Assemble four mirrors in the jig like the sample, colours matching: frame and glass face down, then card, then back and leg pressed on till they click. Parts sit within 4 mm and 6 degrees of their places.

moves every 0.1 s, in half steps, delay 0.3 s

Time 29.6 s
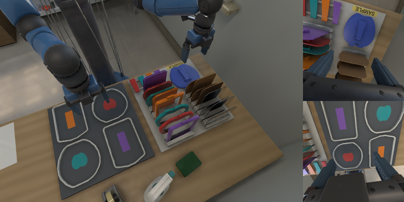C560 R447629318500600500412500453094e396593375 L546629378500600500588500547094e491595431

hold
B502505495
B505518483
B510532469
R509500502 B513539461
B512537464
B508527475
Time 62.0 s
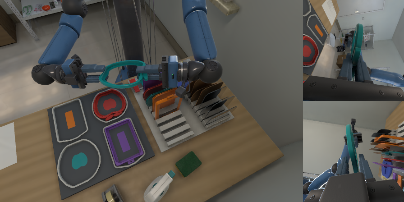C560 R461608338599489493508594468028e419599419 L488605336401511507492406532013e536575408

hold
L500500500500500500513
L500500500
hold
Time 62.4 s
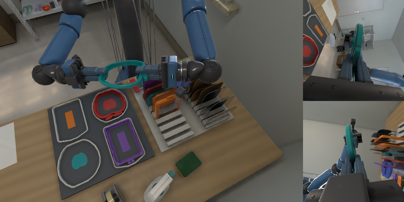C560 R461608338599489493508594468011e419599419 L487605336401511507492406532013e536575408

hold
hold
hold
R497500500 L502498501
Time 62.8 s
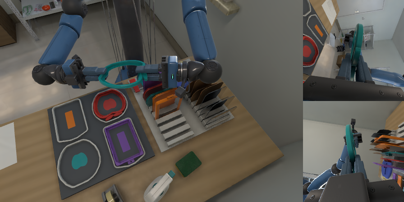C560 R461608338599489493508594468011e419599419 L487605336401511507492406532024e536575408

R486502499 L514498501498500499500
R472506494503504502500 L528500499498502496500
R461520475511512508500 L535508497492506484500
R455534453522522514500 L535518497485510471500
R453550429531534521500 L532528497477516457500
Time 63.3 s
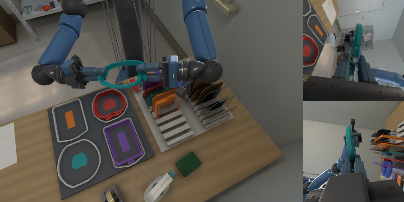C560 R459609338599489493508594468011e419598418 L489605337401512507491406533026e536575408

R455560413538542526500 L529534495473520449500
R453568406539546528500 L529532492471524445500
R450572404538550529500 L534528488471524443500
R446572406537552528500 L537526485472524441500
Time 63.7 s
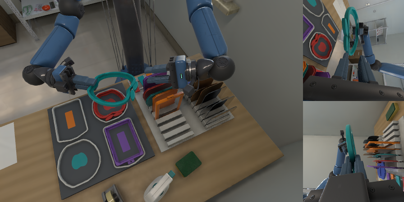C560 R450616328597502476494598483011e416598417 L496609336406533512476414544026e539572405

R441572410535554527500 L538526486472524441500
R434570412532556527500 L541526486474524442500
R430568417528558526500 L541528486476524442500
R435562430520554523500 L540530490478524440500
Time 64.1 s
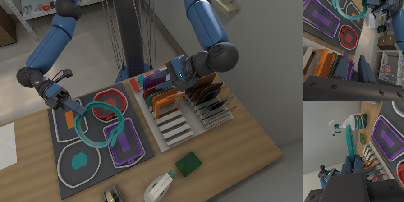C560 R439632308580531449474595518011e415596413 L504616333432571515454442567026e535570404

R444550448515544519500 L538532496478524443500
R464530468507530513500 L532532501482522451500
R482514484502516507500 L525526504488518463500
L515514504494510478500
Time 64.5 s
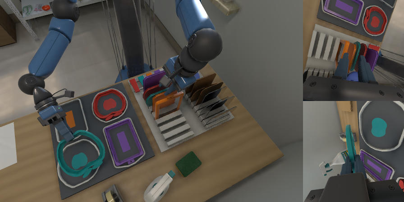C560 R424647290547556431472583549011e415594405 L513622330472596508451478584026e528572405

R500500500
hold
hold
R500504500 L500516500
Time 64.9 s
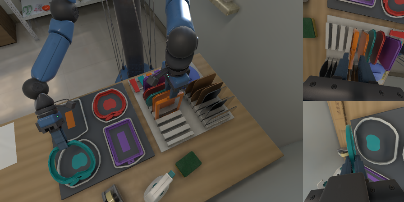C560 R419651285533561428475579556011e416592403 L518627330500600500459500591026e523577410

R500510500 L500532500
R500514500 L499544502
R500518500502500501500 L500546500
R500514500 L500536500
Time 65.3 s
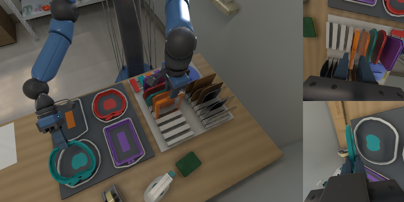C560 R419652285533561428475579556011e416592402 L518629330500600500459500591026e523577410

R500510500 L500522500
L500510500
R502502501500500500531 L499504502499498502474
hold
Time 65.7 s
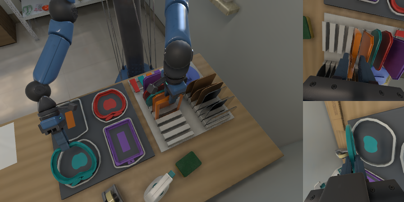C560 R419655285532562428474579556011e416592401 L518638330500600500459500591026e523577410

L500498500500500500500
L500498500
hold
hold
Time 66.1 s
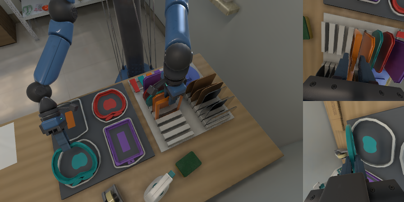C560 R419656285532562429474578556011e416591400 L518640330500600500458500591022e523577410

R499500502 L500496500
R496512505506500502500 L502480501
R494528511514500505500 L500464500499500502500
R495544514520500510500 L494458498494500511500
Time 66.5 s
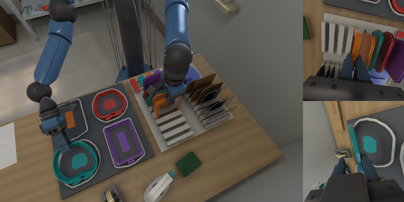C560 R419656285532562429474578556042e415591400 L518640330500600500459500591011e523577410

R493554515524500511500 L488458496490500523500
R495552514524500511500 L483474492484500538500
R496546509520500510500 L476492489477500550500
R497532508514500508500 L471498485474500558500
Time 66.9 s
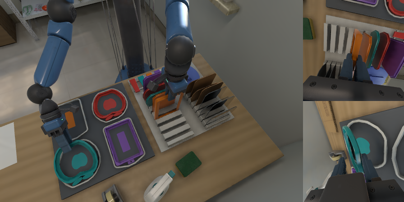C560 R418662287530569435471572563042e415590397 L517633330496600498459500591011e524578411

R498518509509500504500 L469490481477496560500
R496510512506500502500 L471470473488490556500
R492504514 L469450464501484551500
R491498516 L468434466518478549500
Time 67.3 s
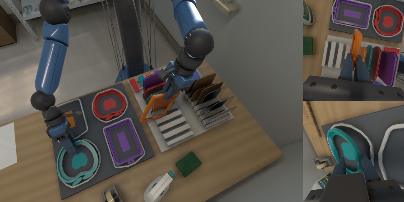C560 R417672289525580446467560573042e415584389 L512630327462591483459500591011e530583417

R492490517 L470428477532478547500
R498476519500498497500 L477436497540482550500
R505458519498492493500 L480448520542488550500
R523440525491478486500 L484460538545494550500
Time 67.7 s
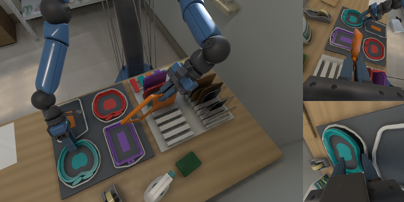C560 R416673292524582448466557575042e415586391 L505620321432569477451481585011e535580414

R539426535485466476486 L484468548545498550500
R547420544480458467500 L480478550548504546500
R547414554474452462500 L478486549548508542500
R545412560468452460500 L478492539542510534500
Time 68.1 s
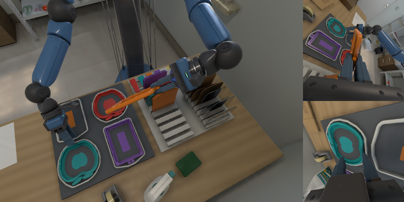C560 R417665297532579448464561570042e415592401 L501608323412546488459438567011e539576409

R541410564464452462500 L481496528532508524500
R539410568461454462500 L488498516519506512500
R539408570458456463500 L495498506506502505500
R540410573455458463500
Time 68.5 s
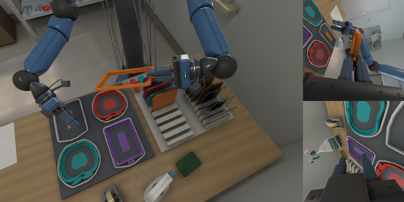C560 R428646308567556452463582544033e413595410 L496605334402517504486410540011e540574407

R540414573454460465500 L500500503500500500500
R544420571454462465500
R545428567457466467500
R537448551467472475500
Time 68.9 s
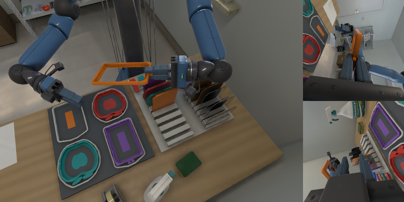C560 R436627323591522466478598505028e413597415 L495604336401511507492406532011e539573406

R525466534479480481500
R512482517490490490500 L500500500
hold
hold
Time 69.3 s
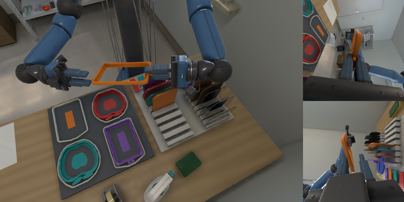C560 R445612337599494488503596472028e415598417 L495604336401511507492406532011e539573406

hold
hold
R516498499
R531496499
R538494499
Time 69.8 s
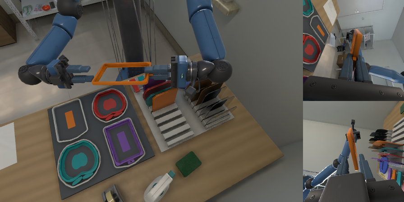C560 R447610339599489492508594468028e415598417 L495604336401511507492406532011e539573406

R538494499
R526496499
R510498500500500500472
R503498500
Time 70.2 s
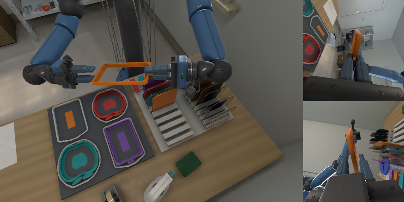C560 R452609339599489492508594468028e417598418 L495604336401511507492406532011e539573406

hold
hold
hold
hold
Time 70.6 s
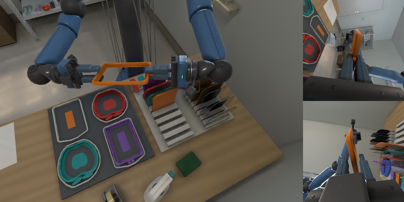C560 R456609339599489492508594468027e418598419 L495604336401511507492406532011e539573406

L500500500500500500515
hold
hold
hold
hold
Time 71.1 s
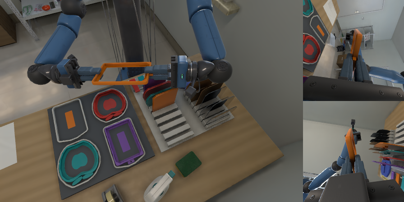C560 R456609339599489492508594468011e418598419 L495604336401511507492406532011e539572406

hold
R497500500 L503500500
R484504501502502501500 L517500501498500496500
R467510497505506504500 L533504503494502491500
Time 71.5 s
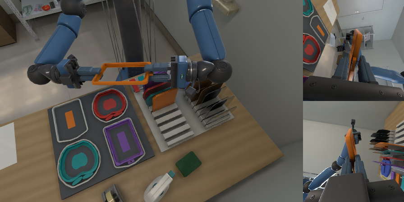C560 R456609339599489492508594468011e418598419 L495605336401511507492406532026e539572406

R449524491514516511500 L555520507487506480500
R435538486525528519500 L572534507478512466490
R426550481533538525500 L584544509472516454500
R423556479537544528500 L590546511470518447500
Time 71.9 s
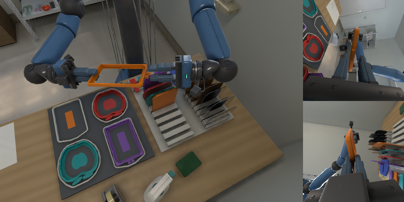C560 R451611338599492488504596471011e417598419 L500606336402516508487407536026e541572406

R420556479537548528500 L594546509471520443500
R418556483537550528500 L598542504472522441500
R414556487537552528500 L602538502472522441500
R410556492535552527500 L603536503473524439500
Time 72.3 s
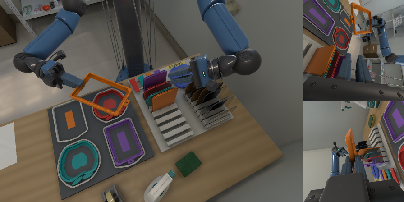C560 R434622334590517461481598499011e417600426 L519616338415552512463426557016e546571406

R407554497532554527500 L603536503476524439500
R406550504531554526500 L605536504479524439500
R418542508524548521500 L605536507480526440500
R434532507518538519500 L597536511485526443500
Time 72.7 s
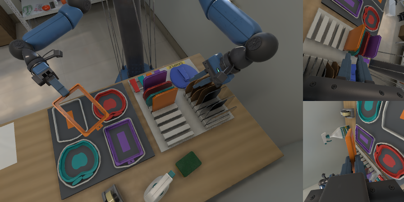C560 R415635332564547439468588535011e420601434 L542624338449585509449461577016e548573408

R460518507512524511500 L574530511488520456500
R483508502506512505500 L550522508493514470500
R496504499 L525512504498508483500
R500500500
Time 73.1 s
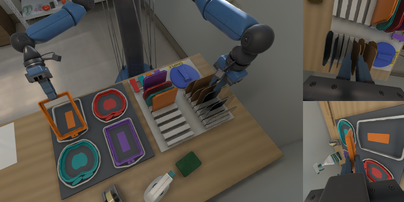C560 R398643333534566432471575559011e423601439 L564632340489599503455493589016e546578414

L498502499498500499500
hold
hold
hold
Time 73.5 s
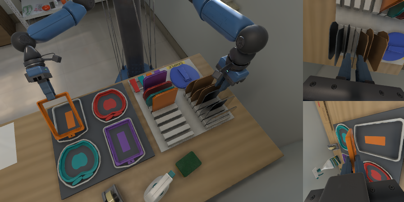C560 R397644333531567433473574561011e423601440 L568634340500600501459499591016e545581416

hold
R500504500 L500514500
R500510500 L500530500
R498516499 L500540500
R500518500499500502500 L500538500
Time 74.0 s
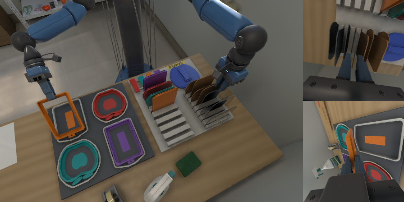C560 R397644334531567433473574561011e423601440 L568634340500600500459500591016e545581417

R500516500 L500528500
R499512502500500500531 L500514500500500500484
L500506500
L500500500
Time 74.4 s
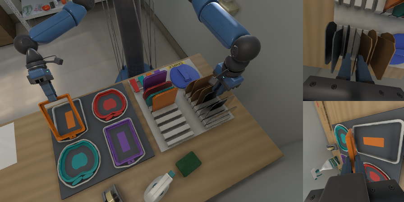C560 R397647333530567432472574561011e423601440 L568643340500600500459500591016e545581417

hold
hold
hold
R502502501 L499496502
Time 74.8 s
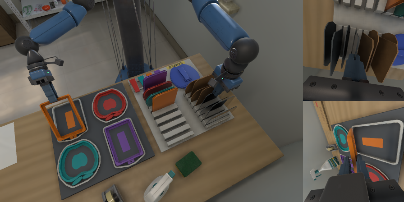C560 R397648333531567432472574561026e423601439 L568644340500600500459500591002e545581416

R498512506502500501500 L499482502
R495524514508500503500 L499464502499500502500
R490538520512500504500 L496452499494500511500
R490550523515500507500 L488452496490500523500
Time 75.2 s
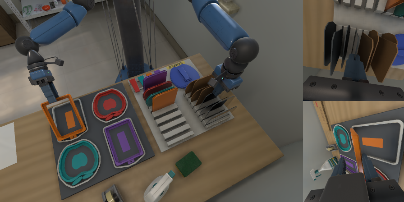C560 R397649334530567433472574561042e423601440 L568643340500600500459500591001e545581417

R491556521516500509500 L482464491484500538500
R492558517514500508500 L474478488476500552500
R495554514515500507500 L473482487472500559500
R496548512514500505500 L469478484476498562500
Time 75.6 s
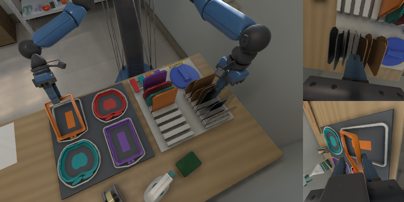C560 R395658338528575439469567568042e423601439 L566634339488599494459500591001e546581418

R496538509509500504500 L464460475480490563500
R496528505508500503500 L457440467486484562500
R496520505506500502500 L449426464496480562500
R496512509503500502500 L440424467507480563500
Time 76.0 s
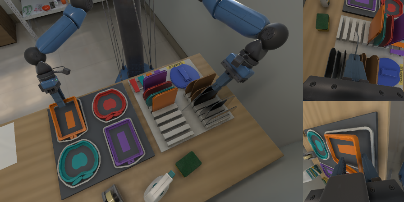C560 R394670341524581447466558574042e421601437 L560629336447581477458498590001e553581421

R495504514 L429436474518482562500
R493498515 L421452482525486559500
R492490517 L408476495534492554500
R495480516 L397496507542500547500
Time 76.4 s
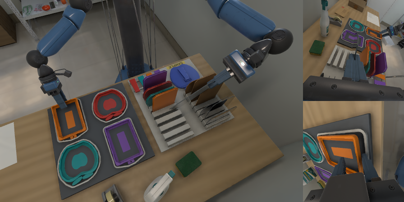C560 R393674342523584450465555576042e421601436 L548613329420549466450475583001e557578419

R511462508495492494500 L388508515545508540500
R532448497488482486478 L385512523549514532500
R559436485480470477500 L384502527550520523500
R583430477473460469500 L388486528548526516500
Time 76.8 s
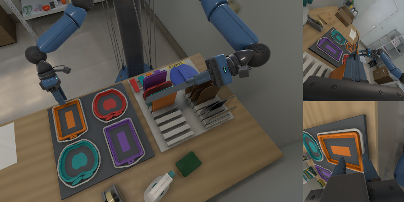C560 R392671345523583450465555575042e422601438 L526610328407524473464436568001e552578416

R591424476468454466500 L405474523542526512500
R594418479464452465500 L428468518532522507500
R592414485461452465500 L460476510518514503500
R590410491459454464500 L485486503506506502500
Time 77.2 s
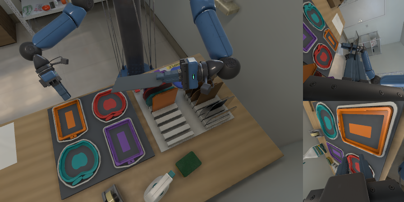C560 R407656342550568446460573555021e422601438 L501609334401514497486411543001e543577411

R586408495459454464500 L498494503502502501500
R584408499458454466500
R580408501458456466500
R573410503459458464500
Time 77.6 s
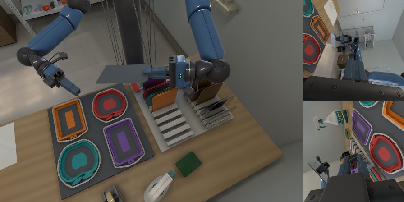C560 R426637339582535455469594517020e419601433 L493605336401512507491406532001e539573407

R565420504464462468500
R553434503469468474500
R533456503478480483500 L500498500
R516476502489490492500
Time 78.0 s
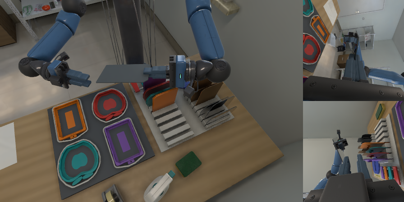C560 R443618339598502479494598480020e417600425 L493605336401512507491406532001e539573407

R508490503
hold
R500500500
hold
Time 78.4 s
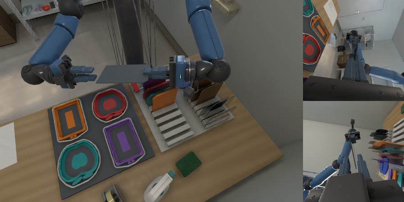C560 R450610339599489493508594467020e416598418 L493605336401512507491406532001e539573407

hold
hold
hold
R499500502
hold
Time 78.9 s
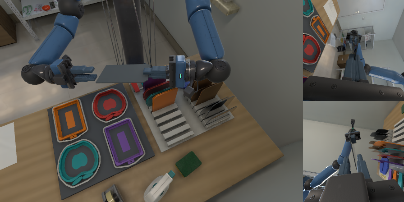C560 R450610339599489493508594468020e416598418 L493605336401512507491406532001e539573407

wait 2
R514498498498500499500
R530496497
R540494498501498498500
R540494498
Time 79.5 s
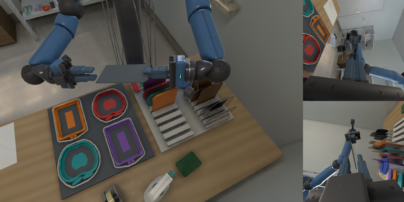C560 R450610339599489492508594467020e416598418 L493605336401512507491406532001e539573407

R526496499
R510498500500500500480
hold
R500500500
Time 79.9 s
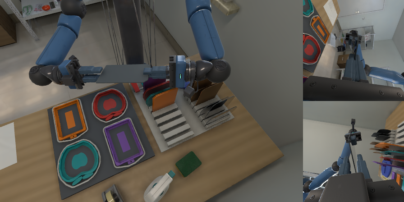C560 R458609338599488493509594468020e418598418 L493605336401512507491406532001e539573407

hold
hold
hold
L500498503500502503514
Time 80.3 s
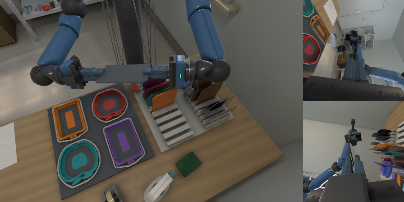C560 R459609338599488493509594468003e419598418 L493605336401512507491406532001e539573407

hold
L499498502
hold
hold
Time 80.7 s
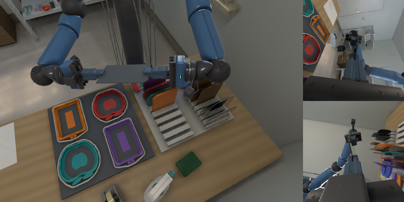C560 R459609338599488493509594468002e419598418 L493605336401512507491406532001e539573407

L500500503500500500500
R497498500 L504500501
R484502501502504501500 L517500501498500496500
R467510497505508504500 L534504498494502491500
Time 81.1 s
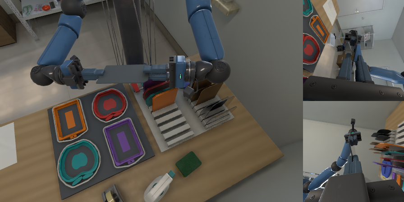C560 R459609338599489493509594468002e419598418 L493605336401511508492406532015e539573406

R446526492514516511500 L558518496487506480500
R432542483524528518500 L576530495478508466500
R423554479532538524500 L590540494472512454500
R417560477537544528500 L599546492470516444500
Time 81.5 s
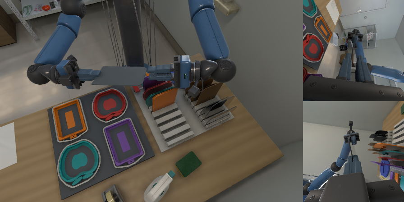C560 R454611338599492489505595470002e418599419 L499606336402517508487407536015e540572406

R413564482537548528500 L604542489469520441500
R411564485537552528500 L605542487472520441500
R408562488535552527500 L609538485475522441500
R405562493533552525500 L614538486476524439500
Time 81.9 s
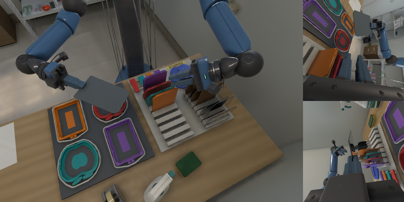C560 R436623333590517461481598498002e417600426 L519615334415552510462427556015e547567403

R402562500532554524500 L617538486476524439500
R403560509530554523500 L615540487479526439500
R413550512526548522500 L614540492482526441500
R430538512519538517500 L606538496485526443500
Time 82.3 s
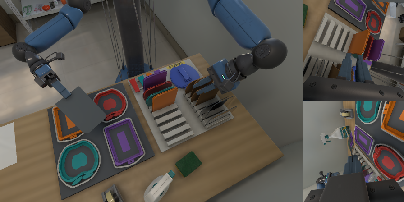C560 R415638331563546438468589534002e420601434 L544623330448585508448461576015e550563401

R458524508512524511500 L584532499490522454500
R482512504506512505500 L557524498493516470500
L528514499495508484500
hold
